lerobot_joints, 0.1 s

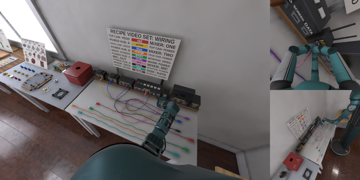R joints 53 25 70 42 -74 27, 511 -418 77, 63 -55 -55, -37 -83 41, 0, tips 0 -12 151, 0 0 145, -11 6 151. Torso joints 753. Base. Head -18 50. Camera 99 -20 794, 62 -20 -76, -30 -95 0
{"j1.pos": 53.3, "j2.pos": 24.9, "j3.pos": 70.4, "j4.pos": 41.8, "j5.pos": -74.4, "j6.pos": 26.7, "grip.pos": 0, "thumb_x.pos": 0.0, "thumb_y.pos": -12.4, "thumb_z.pos": 151.3, "index_x.pos": 0.3, "index_y.pos": 0.2, "index_z.pos": 145.0, "middle_x.pos": -11.0, "middle_y.pos": 6.3, "middle_z.pos": 151.5, "t1.pos": 752.7, "forward.pos": 0.0, "left.pos": 0.0, "turn_left.pos": 0.0, "pan.pos": -17.7, "tilt.pos": 49.8}

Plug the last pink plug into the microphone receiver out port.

{"j1.pos": 52.9, "j2.pos": 26.8, "j3.pos": 66.9, "j4.pos": 42.1, "j5.pos": -72.5, "j6.pos": 25.5, "grip.pos": 0, "thumb_x.pos": 0.0, "thumb_y.pos": 3.3, "thumb_z.pos": 142.7, "index_x.pos": -6.6, "index_y.pos": -3.8, "index_z.pos": 140.0, "middle_x.pos": 9.0, "middle_y.pos": -5.7, "middle_z.pos": 138.5, "t1.pos": 752.7, "forward.pos": -0.2, "left.pos": 0.0, "turn_left.pos": 0.0, "pan.pos": -17.7, "tilt.pos": 49.8}
